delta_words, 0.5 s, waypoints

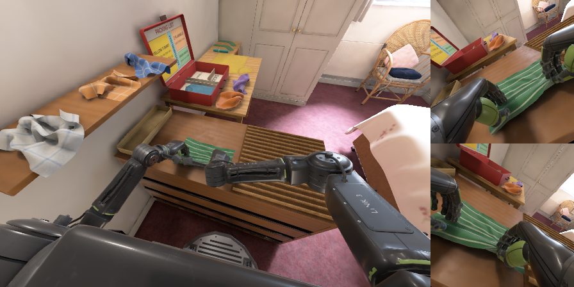R -7 570 352, -13 97 20, 30 -15 94, 0, tips 15 42 123, 21 56 125, 4 57 125, -12 58 121, -27 55 109. L -142 567 391, 23 97 8, -30 15 -94, 12, tips 15 -34 124, 21 -61 125, 4 -61 125, -13 -67 122, -28 -59 109. Base. Head 12 50. Camera 1314, 0 77 64, 100 0 0

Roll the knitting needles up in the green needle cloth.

R right 2 up 6 away 6 tipnear 4 tipleft 2 open 1t500503499i500498499m500500500r500500500l500501500 L right 2 up 6 away 6 tipnear 4 tipleft 2 close 12t500495500i500511500m500509500r500511500l500506500 B501500500 E499500
